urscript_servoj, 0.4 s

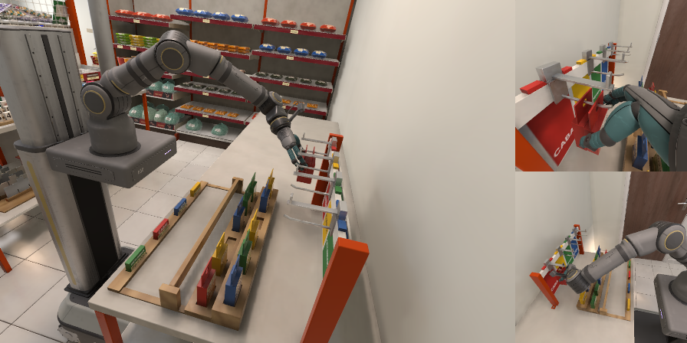R joints -4 48 23 75 97 -64 -12, 669 56 998, 71 0 -71, 0 -100 0, 61, tips 13 3 105, 18 76 105, 3 76 105. Torso joints 575. Base. Camera 650 -632 1313, -15 86 -48, 97 23 11
servoj([-0.0681, 0.8393, 0.4068, 1.3138, 1.6904, -1.1109, -0.2121])
rq_move(62)
set_thumb([0.013, 0.003, 0.105])
set_index([0.018, 0.076, 0.105])
set_middle([0.003, 0.076, 0.105])
set_torso([0.575])
set_base([0.000, 0.000, 0.0000])

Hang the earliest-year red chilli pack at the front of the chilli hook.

servoj([-0.0601, 0.7906, 0.4110, 1.3867, 1.6914, -1.1097, -0.1830])
rq_move(59)
set_index([0.018, 0.077, 0.105])
set_base([0.000, 0.000, -0.0004])
